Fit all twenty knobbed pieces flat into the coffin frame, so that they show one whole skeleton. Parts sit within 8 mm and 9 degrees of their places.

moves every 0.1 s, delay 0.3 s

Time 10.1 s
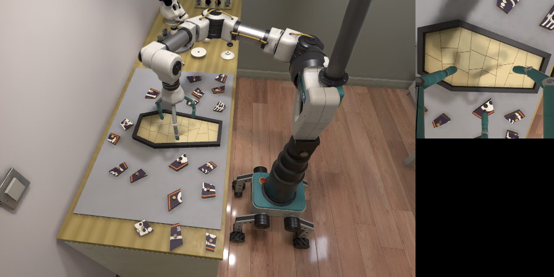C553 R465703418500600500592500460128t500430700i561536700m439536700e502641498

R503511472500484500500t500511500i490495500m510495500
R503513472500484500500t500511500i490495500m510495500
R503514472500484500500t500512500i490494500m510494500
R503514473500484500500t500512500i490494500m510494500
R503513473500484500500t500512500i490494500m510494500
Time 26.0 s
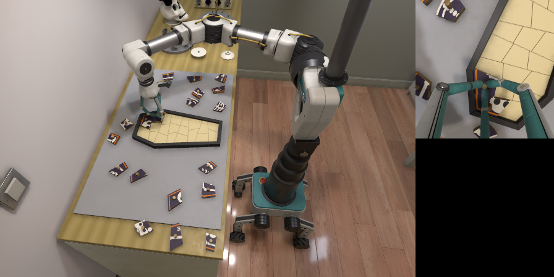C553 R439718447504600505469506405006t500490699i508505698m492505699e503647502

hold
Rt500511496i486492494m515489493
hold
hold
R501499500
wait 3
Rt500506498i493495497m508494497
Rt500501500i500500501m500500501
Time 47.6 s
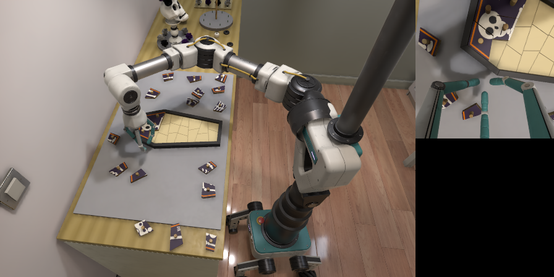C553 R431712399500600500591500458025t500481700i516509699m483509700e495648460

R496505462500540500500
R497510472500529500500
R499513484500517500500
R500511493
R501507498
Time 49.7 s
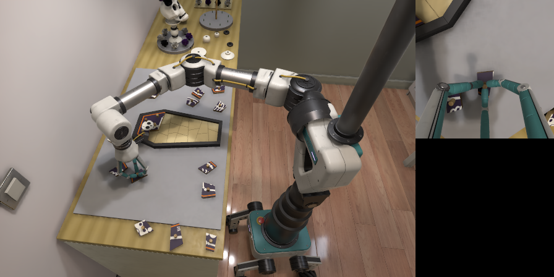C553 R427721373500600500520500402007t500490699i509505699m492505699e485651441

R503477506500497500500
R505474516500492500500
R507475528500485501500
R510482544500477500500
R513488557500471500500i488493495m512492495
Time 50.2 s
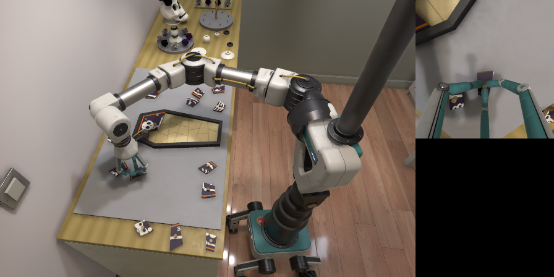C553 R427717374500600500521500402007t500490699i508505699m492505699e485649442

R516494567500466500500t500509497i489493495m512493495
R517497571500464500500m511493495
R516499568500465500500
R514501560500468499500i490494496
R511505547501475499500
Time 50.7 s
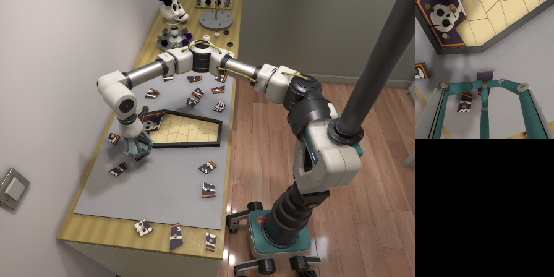C553 R431710393500600500552500415007t500490699i508505699m492505699e493647457

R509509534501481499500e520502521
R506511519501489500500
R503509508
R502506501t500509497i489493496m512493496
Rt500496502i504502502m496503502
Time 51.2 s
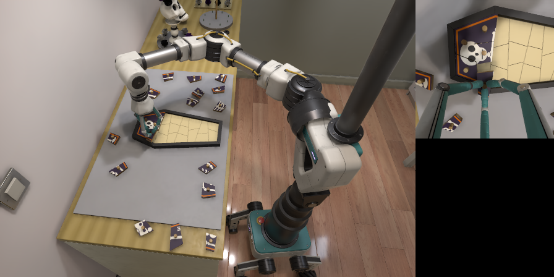C553 R436712418500600500583500445007t500490699i508506699m492505699e506648473

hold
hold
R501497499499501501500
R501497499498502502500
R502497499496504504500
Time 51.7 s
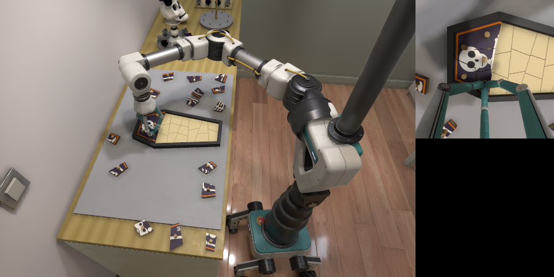C553 R437715420500600500586500448004t500491699i507504699m493504699e507648475

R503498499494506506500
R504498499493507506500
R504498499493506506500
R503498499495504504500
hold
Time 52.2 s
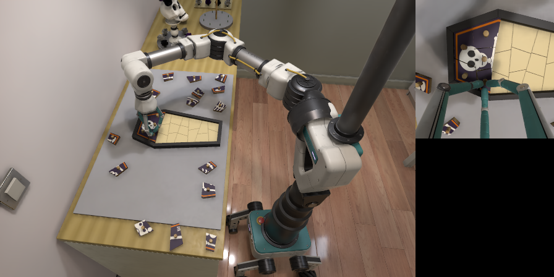C553 R437714420495600495583501444007t500490700i509505699m492505699e511649479

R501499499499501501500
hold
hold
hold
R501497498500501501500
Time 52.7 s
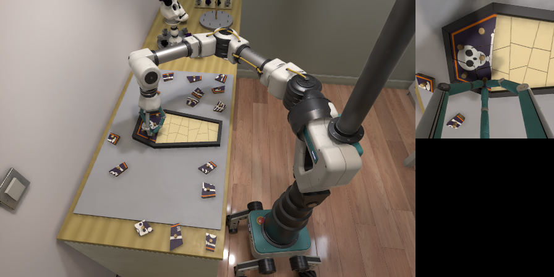C553 R437714420490599490580502440007t500490700i509505699m492505699e514650481

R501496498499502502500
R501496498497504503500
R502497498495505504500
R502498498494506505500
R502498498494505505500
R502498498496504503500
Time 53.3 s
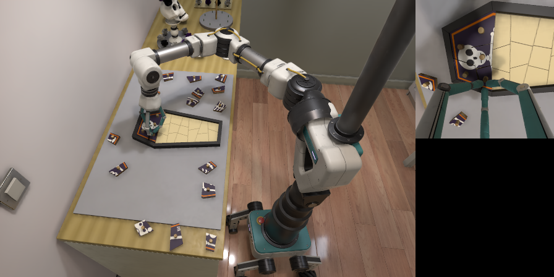C553 R437713419487599488578503438007t500490700i509505699m492505699e515650482

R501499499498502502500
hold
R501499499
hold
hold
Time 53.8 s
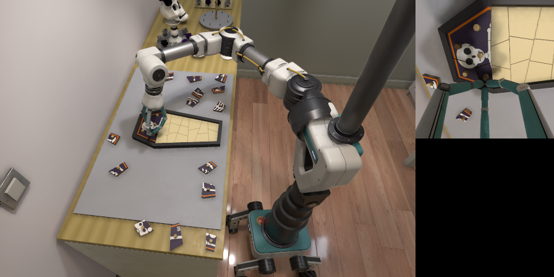C553 R437713419482597483574502433007t500490700i509505699m492505699e520651486

hold
Rt500494500i505503500m495503500
R501498499t500491500i508505500m492505500
R501497499t500492500
R501496499
R501496499501500499500
R501496499502500498500
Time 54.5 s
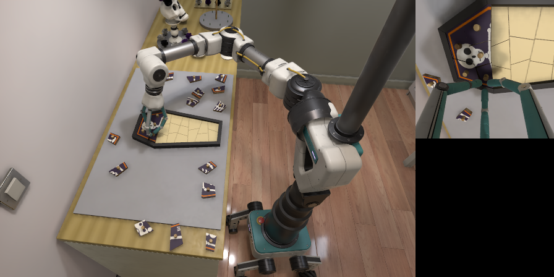C553 R437713419481597483574503433020t500483700i514508699m486508699e520651486

R500497499505500495500
R500497500507500493500
R499498500509500490500
R499498500510500489500
R500499500509500490500
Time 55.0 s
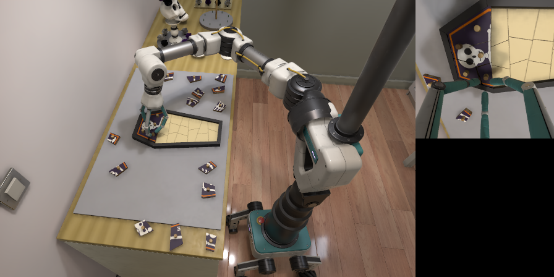C553 R437712419485598486574502433025t500481700i517510699m484510699e517650483

R500500499508500492500
R500503500
R501505499503500498500
R501505500
hold
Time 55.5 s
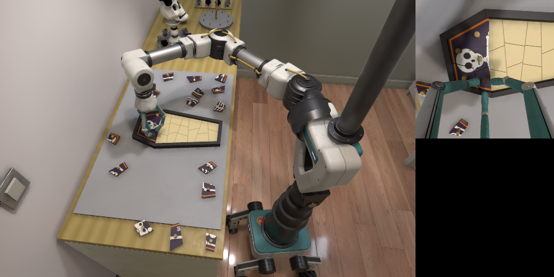C553 R437712420498600498574500433025t500481700i517510699m484510699e509648477

hold
hold
R501503499t500503500i498499500m501499500
R501508499t500505500i496498500m503498500
R501510499t500505500
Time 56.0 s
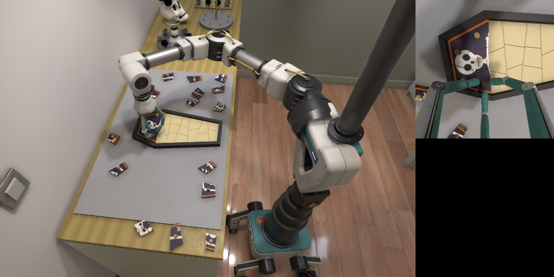C553 R437714420500600500574500433025t500481700i517510699m484510699e507649475

R501509499t500505500i496498500m503498500
Rt500505500i496498500m503498500
Ri496498500m503498500
Rm503498500
Rt500505498i495497498m505497498
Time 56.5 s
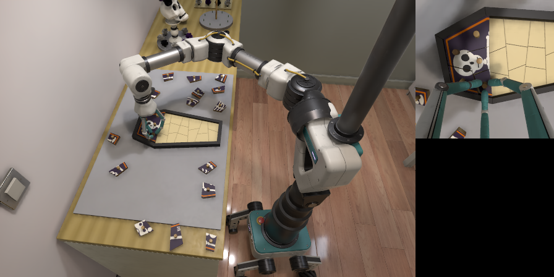C553 R437718420500600500574500433015t500487700i512507699m487508699e507650475

Rt500510496i488493495m511494495
R501498499t500511496i487492494m512493495
R501494499500501500500t500509497i488493495m511494496
R501489499500502500500t500510496i487492494m512493495
R500482499500506500500m513493495
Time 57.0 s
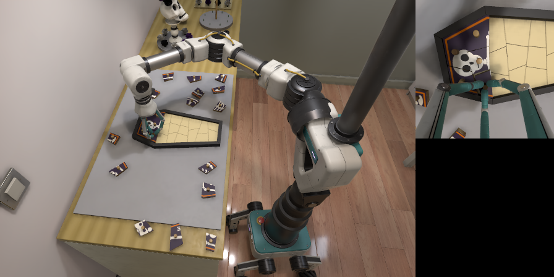C553 R437718420500600500574500433007t500492699i509506699m490506698e507650475

R500478500500508500500
R500484500500507500500t500511496i485491493m515492494
R501494499500504500500t500512496i483490493m516491493
R501505499m517490493
R501509499t500513495i482489492
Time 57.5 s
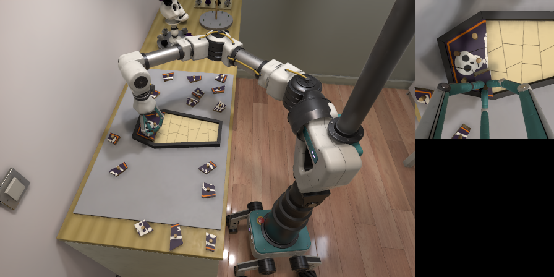C553 R437712421500600500569500428006t500492698i509505699m490506698e507648475

hold
Rt500512495i482490492
hold
hold
R501499500500501500500t500513495i481489491m519490491
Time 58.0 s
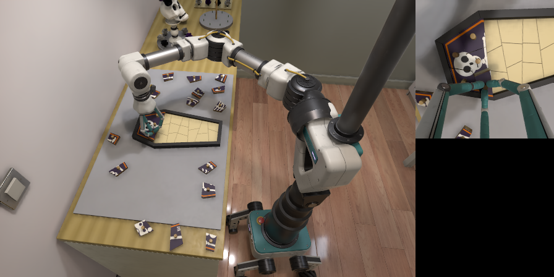C553 R437714421500600500568500427006t500493698i508505699m491505698e507649475

R500500501t500514495i479488491m521489491
R500501501t500515494i478487489m522489490
R500502500
R501504500i478488490
R501505499
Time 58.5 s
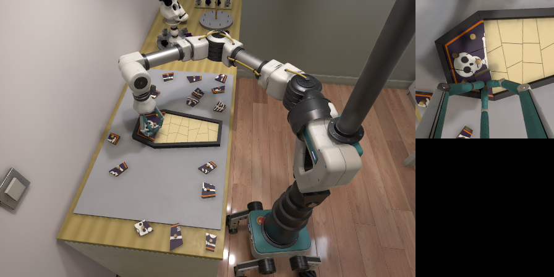C553 R437715421500600500567500426006t500493698i508506699m491505698e507649475

R501506499
R500506499
R499504500
R499502500
hold
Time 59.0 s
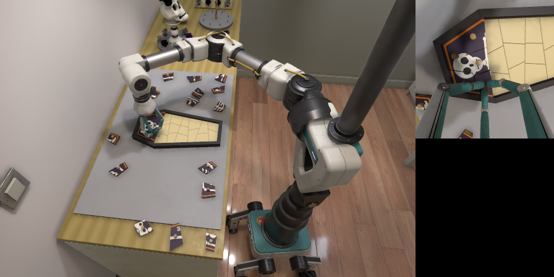C553 R436717421500600500567500426006t500493698i508506699m491505698e507650475

hold
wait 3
R500499499
hold
hold
hold
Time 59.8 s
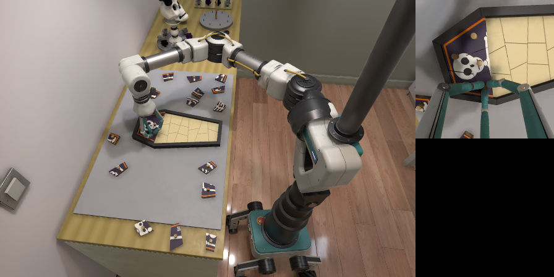C553 R436718422500600500567500426006t500493698i508506699m491505698e507651475

Rt500511497i483491493m517492493
R501498499t500504499i494497498m506497498
R501497499t500499500i501500500m499500500
R501496499t500499499i501501500m499500500
R501494499t500498500i501501500m499501500
R500490499500501500500t500498500i502501500m498501500
R494486498500502500500t500493500i505503500m495503500
R485483498500504500500t500492500m495503500
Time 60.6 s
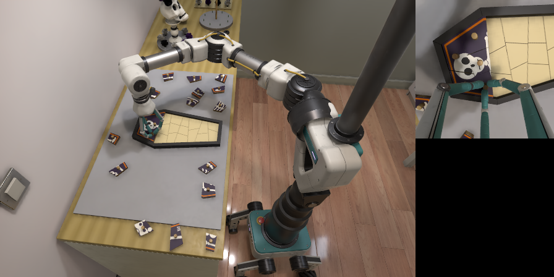C553 R436718422500600500567500426010t500491698i510507699m489506699e507651475

R470486497500506501500t500493501i504502501e482491481
R455490497501509501500
R439495496501512501500i502500500m500500501
R430497495501514500500m500500501
R429499495500515501500
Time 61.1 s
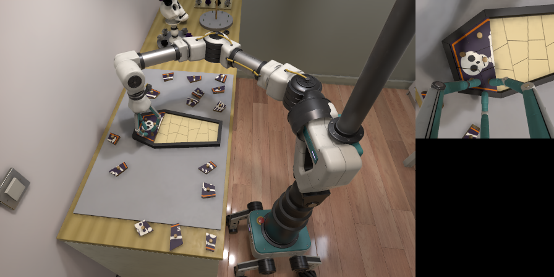C553 R431713421500600499564499424023t500483698i515510699m484510699e504649472

R436501495500514501500
R450505496501511502500
R465510497501508502500
R481512499
R492512500
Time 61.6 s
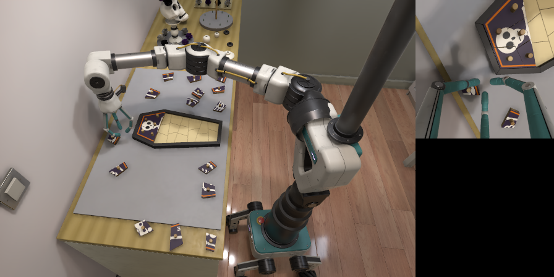C553 R400712420501600499547499412026t500481699i517510699m483510700e485646441

hold
hold
hold
hold
hold
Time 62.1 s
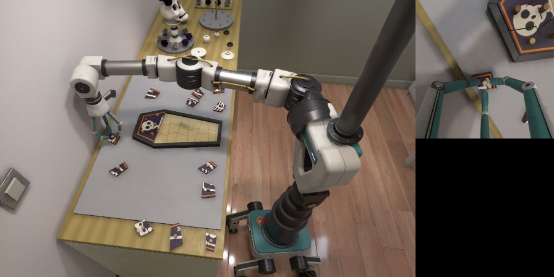C553 R393717419500600500542500409026t500481699i517510699m483510700e482647433

hold
hold
R504498499
hold
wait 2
R502499498
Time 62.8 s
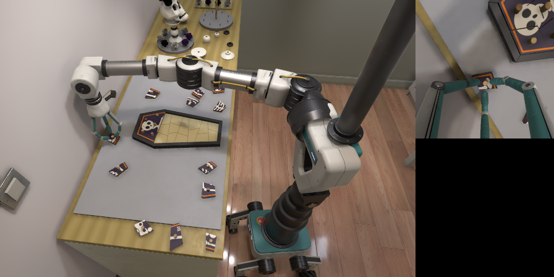C553 R393717419499600500542500409026t500481699i517510699m483510700e483647434

hold
R502501499t500504500i496498500m505497500
R502505499
R503509499t500504500i496498500m505497500
R503510499t500504500i496498500m504497500
R503507499t500504500i496498500
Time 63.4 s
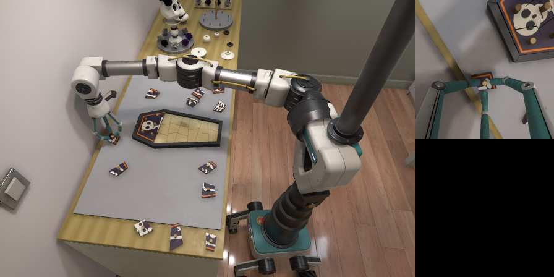C553 R393718419499600500542500409021t500483699i515509699m486508700e483647434

R502503499t500501500i500500501m501499499
Rt500509497i489494496m512493495
Rt500516494i480488491m522488490
Rt500510496i487492494m514492494
Rt500511496i485491493m515491494
